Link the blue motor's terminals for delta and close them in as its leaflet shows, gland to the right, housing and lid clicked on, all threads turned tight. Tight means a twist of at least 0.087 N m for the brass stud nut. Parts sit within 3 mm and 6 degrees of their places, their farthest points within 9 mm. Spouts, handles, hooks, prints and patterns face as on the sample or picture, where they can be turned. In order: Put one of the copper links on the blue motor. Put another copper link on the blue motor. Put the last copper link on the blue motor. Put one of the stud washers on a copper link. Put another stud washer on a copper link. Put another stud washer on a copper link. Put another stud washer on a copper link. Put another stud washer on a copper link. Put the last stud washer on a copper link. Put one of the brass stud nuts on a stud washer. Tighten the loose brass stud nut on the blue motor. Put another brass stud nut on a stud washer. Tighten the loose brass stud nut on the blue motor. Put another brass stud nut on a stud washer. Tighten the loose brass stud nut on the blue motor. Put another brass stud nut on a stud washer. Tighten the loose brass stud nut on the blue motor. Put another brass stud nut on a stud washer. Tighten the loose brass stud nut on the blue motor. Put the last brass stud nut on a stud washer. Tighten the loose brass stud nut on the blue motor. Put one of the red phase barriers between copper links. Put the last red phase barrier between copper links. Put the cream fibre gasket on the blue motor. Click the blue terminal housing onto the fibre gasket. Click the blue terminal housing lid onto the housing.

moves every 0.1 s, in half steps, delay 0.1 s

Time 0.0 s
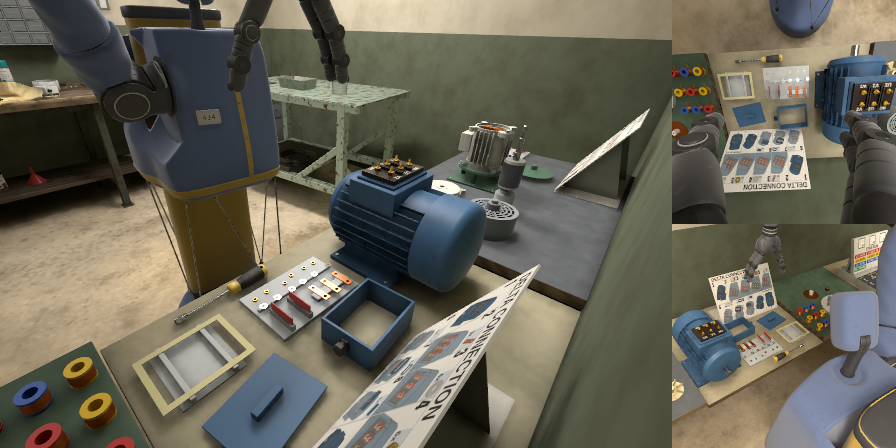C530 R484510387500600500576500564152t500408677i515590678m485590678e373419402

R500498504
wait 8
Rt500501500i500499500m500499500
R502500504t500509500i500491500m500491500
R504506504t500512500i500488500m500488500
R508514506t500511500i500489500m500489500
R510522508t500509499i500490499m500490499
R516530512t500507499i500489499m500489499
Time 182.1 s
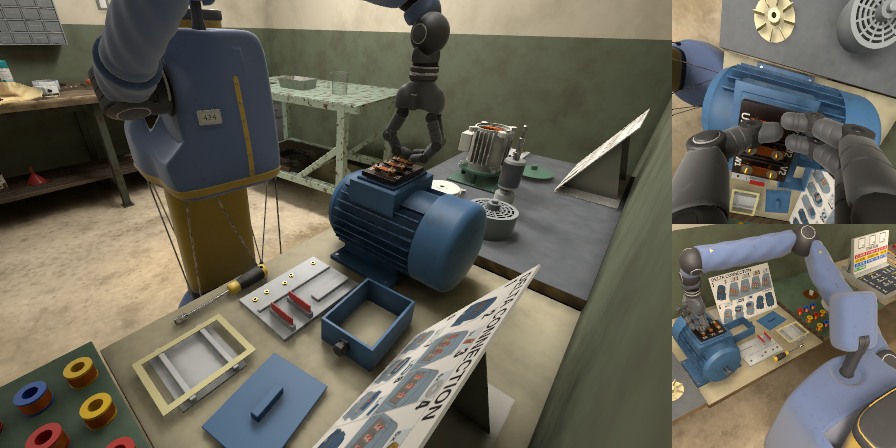C530 R548561441500600500585500447000t500487658i515506658m485513661e448461400

R494494504500426498500i500507501m500502500e490474514
R492496504500408498500i500507502
R492494502500398500500
R494496500500396500500e490468522
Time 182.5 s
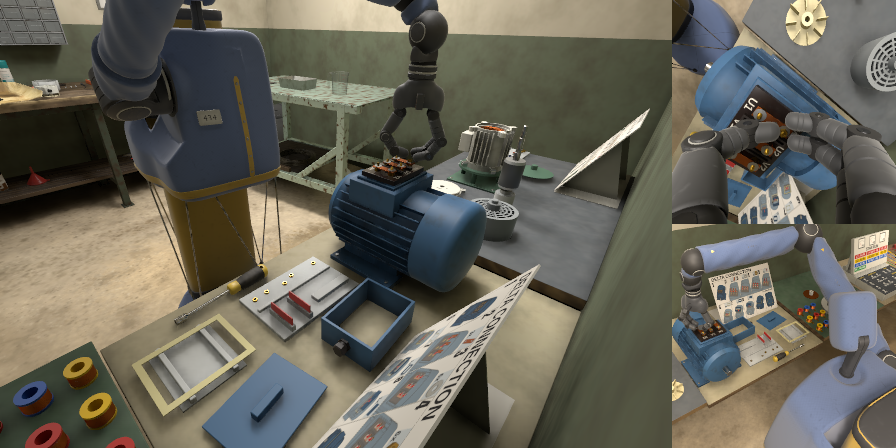C530 R547561441500600500600500494007t500484658i515512659m485515661e445455403

R494498500500396500500m500500499
R494498500500396500500e488466524
R494498498500396500500i500501500
R496498496500398500500e490468528
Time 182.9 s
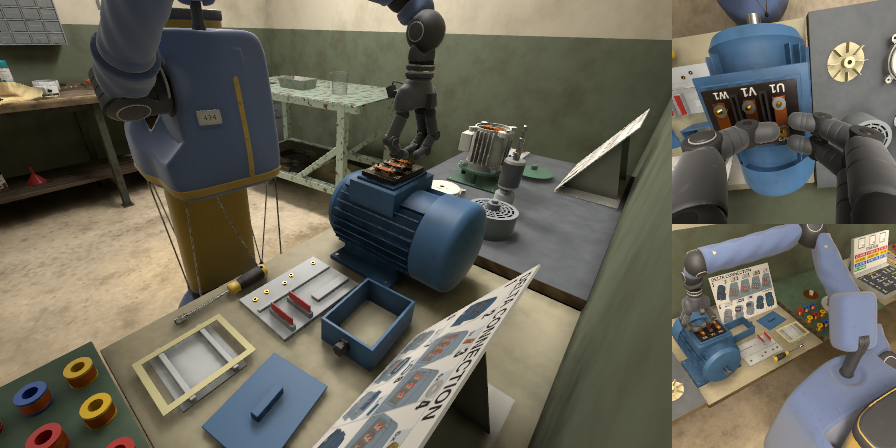C530 R546561441500600500568500573009t500483658i515514660m485515660e442445410

R496498496500396500500
R498496496500396500500e492468532
R500496496502396500500
R502498496502398500500e495470536
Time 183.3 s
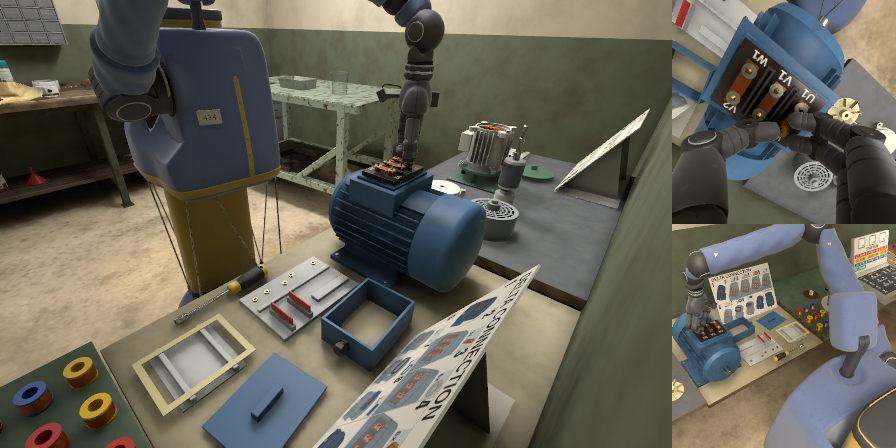C530 R545561440500600500507500600009t500483658i515515660m485515660e440440415

R502498494500394498500
R502498496500392498500
R504498498500394500500e501474546
R506496498500392500500
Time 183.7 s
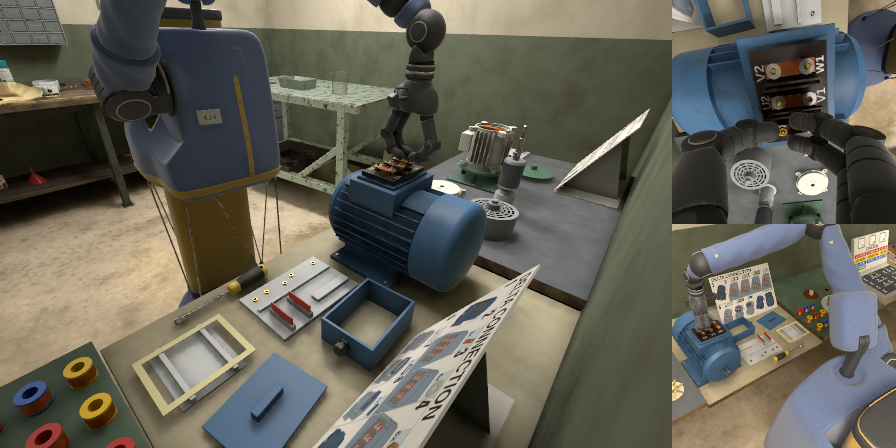C530 R545561438500600500434500575009t500483658i515515660m485515660e439433424

R508496500500390498500
R508498500500390498500e505480552
R506498500500392498500e509482558
R506496504500392500500
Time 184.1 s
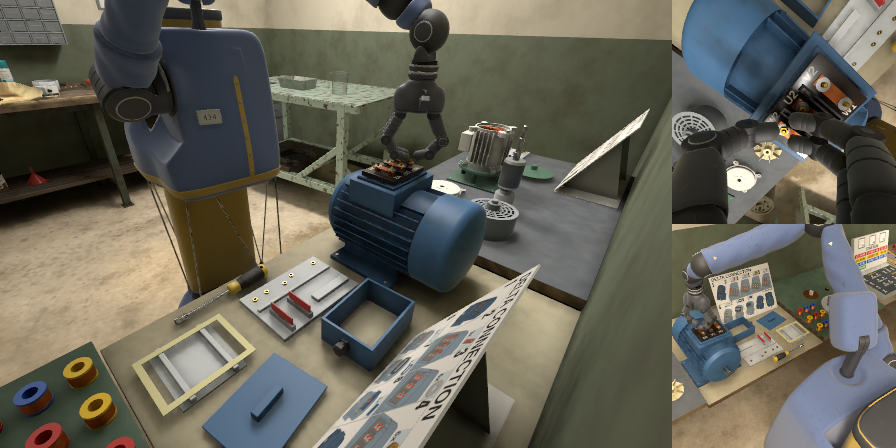C530 R547561438500600500400500504009t500483658i515515660m485515660e439427436

R506496504500396500500
R506498506500406498500
R504498504502414498500e506500516
R502498506500416500500e506506498
